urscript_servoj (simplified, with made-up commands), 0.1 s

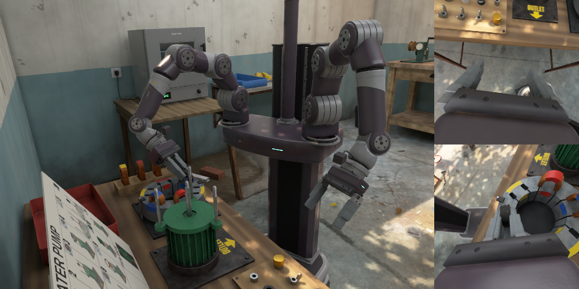R joints 12 30 33 83 -130 -66 -145, 445 -109 95, -12 74 -67, 99 16 0, 18. L joints 48 9 43 112 87 40 23, 379 333 76, 59 -29 -75, -46 -89 -2, 94. Torso joints 624. Base. Camera 1075 573 532, -72 -61 -35, -63 77 -5
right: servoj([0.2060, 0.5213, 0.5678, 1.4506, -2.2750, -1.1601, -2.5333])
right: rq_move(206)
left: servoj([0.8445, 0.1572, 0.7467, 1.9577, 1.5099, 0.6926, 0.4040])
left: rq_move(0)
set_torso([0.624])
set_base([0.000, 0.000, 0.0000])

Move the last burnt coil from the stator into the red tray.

right: servoj([0.2053, 0.4563, 0.5388, 1.4776, -2.2955, -1.2037, -2.4790])
right: rq_move(255)
left: servoj([0.8462, 0.1562, 0.7474, 1.9586, 1.5098, 0.6934, 0.4022])
set_base([0.000, 0.000, -0.0001])
